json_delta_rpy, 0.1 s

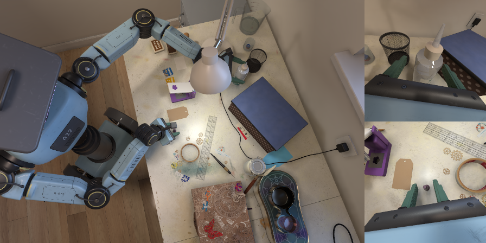R 409 259 37, 26 51 -82, 88 -47 -1, 39. L 551 645 98, 83 37 -41, 40 -91 0, 91. Camera 573 52 1099, -14 23 -96, 86 51 0

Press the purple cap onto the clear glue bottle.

{"right": {"position": {"x": 0.0, "y": 0.1, "z": -5.4}}, "left": {"position": {"x": 4.0, "y": 1.5, "z": -1.0}}}
